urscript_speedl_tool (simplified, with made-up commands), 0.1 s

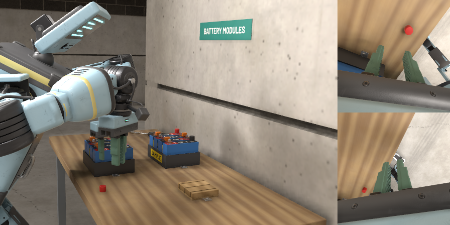R -123 297 966, -1 100 0, -47 0 -89, 13. L -200 381 1286, 0 100 1, -79 1 -61, 37. Base. Camera 495, 0 17 98, 100 -3 0

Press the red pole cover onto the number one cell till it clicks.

right: speedl(in_tool([0.000, 0.000, 0.000, 0.00, 0.00, 0.00]), a=5)
right: rq_move(225)
left: speedl(in_tool([0.112, 0.071, 0.098, 0.00, 0.01, 0.23]), a=5)
left: rq_move(170)
set_base([0.000, 0.000, 0.00])
